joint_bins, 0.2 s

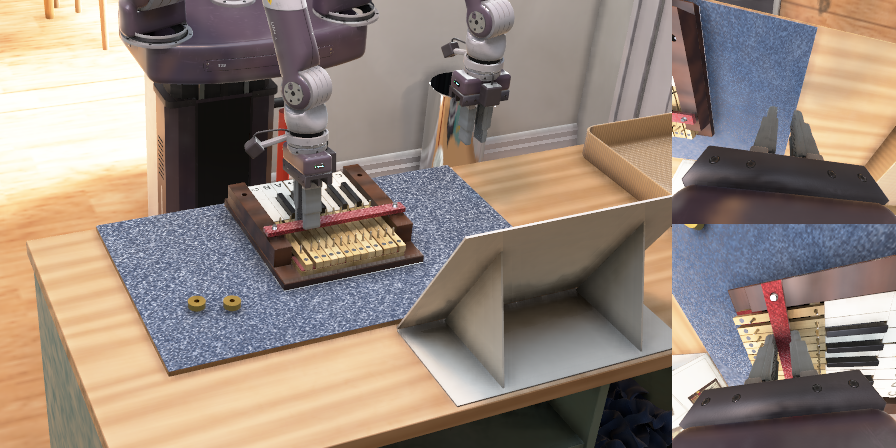R joints -20 32 36 87 -11 17 -60, 465 -56 944, 15 0 -99, -99 0 -15, 21. L joints 18 12 43 95 0 30 -18, 393 296 1008, 0 0 -100, 0 100 0, 21. Torso joints 810. Base. Camera 1899 -732 1919, -76 39 -53, 42 91 6

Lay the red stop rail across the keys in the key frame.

127 127 129 129 127 127 130 0 128 128 128 128 128 128 128 57 128 128 128 128
